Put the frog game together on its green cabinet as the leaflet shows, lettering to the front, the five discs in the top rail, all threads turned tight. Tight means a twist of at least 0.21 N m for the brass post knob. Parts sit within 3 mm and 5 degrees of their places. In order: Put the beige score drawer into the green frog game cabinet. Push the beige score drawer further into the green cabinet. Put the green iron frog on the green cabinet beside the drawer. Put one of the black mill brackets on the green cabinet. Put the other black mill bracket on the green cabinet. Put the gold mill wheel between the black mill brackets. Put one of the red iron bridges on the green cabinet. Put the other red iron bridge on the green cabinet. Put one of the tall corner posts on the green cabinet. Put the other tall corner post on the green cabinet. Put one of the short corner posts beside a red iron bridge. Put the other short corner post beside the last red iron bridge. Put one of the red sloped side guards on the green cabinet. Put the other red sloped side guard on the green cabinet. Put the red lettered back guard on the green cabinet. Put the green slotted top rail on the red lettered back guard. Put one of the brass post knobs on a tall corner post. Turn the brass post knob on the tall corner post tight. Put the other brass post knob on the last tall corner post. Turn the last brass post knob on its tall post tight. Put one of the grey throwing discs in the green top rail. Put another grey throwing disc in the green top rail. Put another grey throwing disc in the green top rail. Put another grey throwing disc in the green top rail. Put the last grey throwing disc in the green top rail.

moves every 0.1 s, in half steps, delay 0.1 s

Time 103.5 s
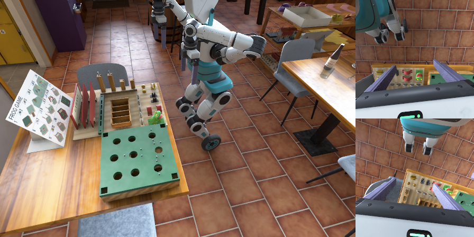C547 R474644553500600500540500408128e474591626 L518659484500600500539500408128e589603464

hold
R500496500 L500496500
R500484500e500484500 L500484500e500484500
R500470500e500468500 L500470500e500468500
R500458500e500460500 L500458500e500460500
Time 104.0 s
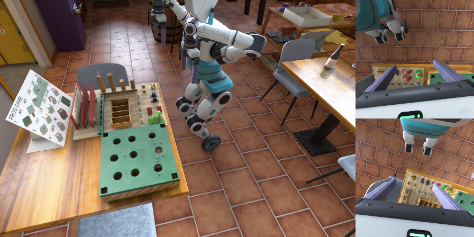C547 R474640553500600500540500408128e474587626 L518655484500600500539500408128e589599465

R500450500e501458498 L500450500e499456502
R500450500e501456498 L500450500e499456502
R500458500e500458500 L500458500e500458500
R500460500e500458500 L500460500e500458500
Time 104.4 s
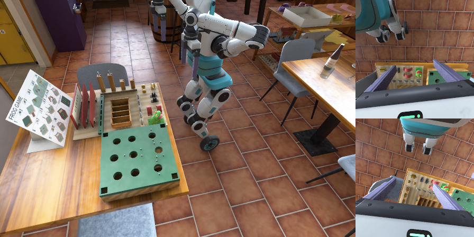C547 R474629553500600500540500408128e475578626 L518645484500600500539500408128e589589465

R500458500e500458500 L500458500e500458500
R500458500e500458500 L500458500e500458500
R500460500e500458500 L500460500e500458500
R500460500e500458500 L500460500e500458500
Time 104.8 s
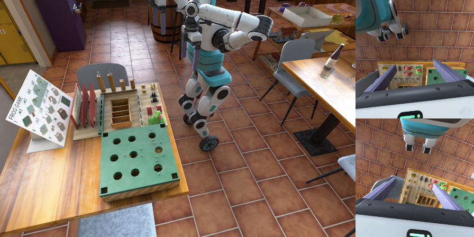C547 R474620553500600500540500408128e475568626 L518635484500600500539500408128e589580465

R500464500e499460502 L500464500e501460498
R500476500e496466502 L500476500e500468496
hold
hold
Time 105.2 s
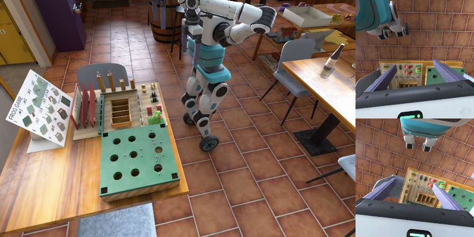C547 R474615553500600500540500408128e474562626 L518630484500600500539500408128e589573464

hold
hold
hold
hold
B500500505
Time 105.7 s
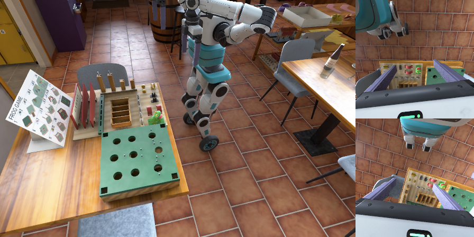C547 R474615553500600500540500408128e474562626 L518630484500600500539500408128e589573464

B500500512
B500500520
B500500527
B500500535
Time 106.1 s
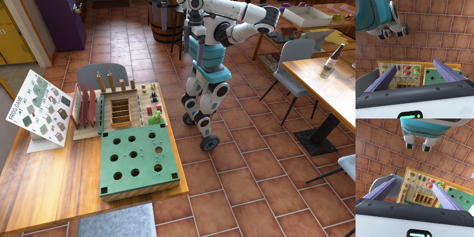C547 R476615548500600500545500411128e472562621 L523630482500600500545500410128e596573466

R501500498 L503500499 B500500542
B500500548
B500500554
B500500560
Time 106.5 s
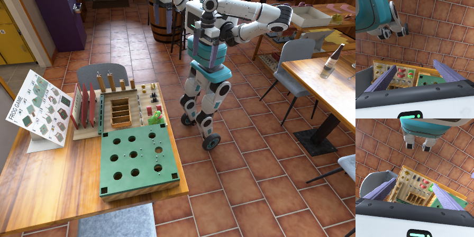C547 R482615535500600500557500418128e468562608 L539630478500600500557500418128e614574473

B500500565
B500500569
B500500573
B500500576
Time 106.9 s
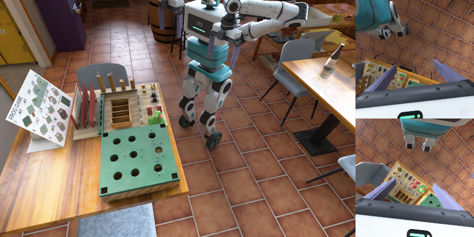C547 R495615520500600500574500432128e465562587 L563630475500600500573500432128e637574486

B500500578
B500500580
B500500581
B500500581
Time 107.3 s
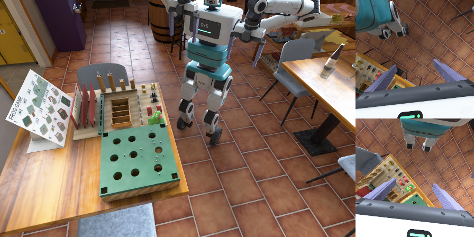C547 R513615505500600500588500453128e468562563 L590630479500600500588500452128e659574508

B500500580
B500500578
B500500576
B500500573
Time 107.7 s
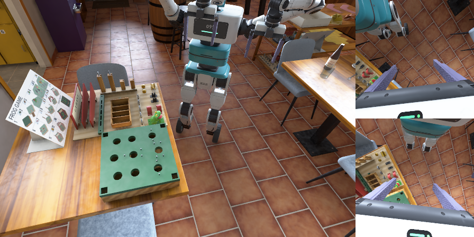C547 R534615496500600500597500475128e476562541 L615630490500600500597500475128e675574534

B500500570
B500500566
B500500561
B500500555
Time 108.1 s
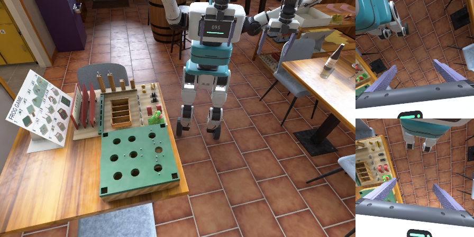C547 R553615493500600500600500496128e487562525 L634630503500600500600500496128e683574559

B500500548
B500500542
B500500536
B500500528
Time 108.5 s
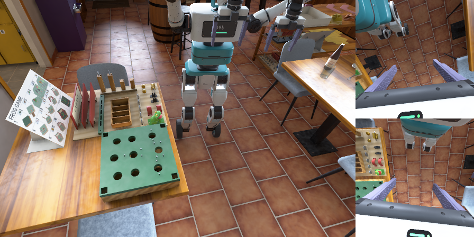C547 R566615492500600500600500510128e496562515 L644630513500600500600500509128e685574576

L498500499 B500500520
R498500499 B500500513
hold
B504500501
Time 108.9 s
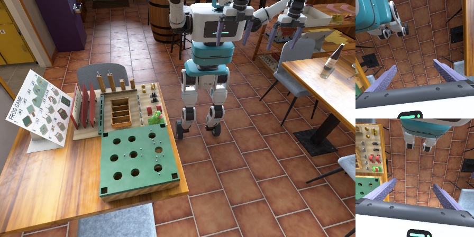C547 R570615493500600500599500514128e499562512 L647630517500600500599500514128e685574581

B512500500
B521500500
R500502496 B529500500
B537500500
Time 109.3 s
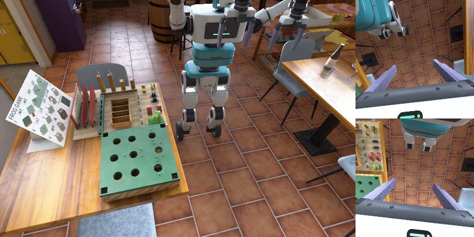C547 R571615484500600500599500514128e500562504 L648630509500600500599500514128e687574573

B544500501
B551500501
B556500500
B561500500
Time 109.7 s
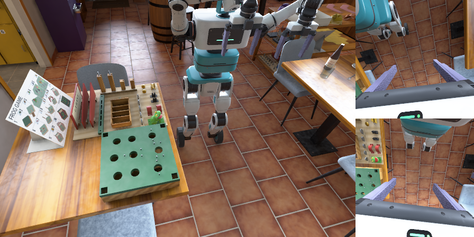C547 R574615463500600500599500514128e503562482 L651630487500600500599500514128e690574551

B564500500
B566500500
B567500501
B568500501
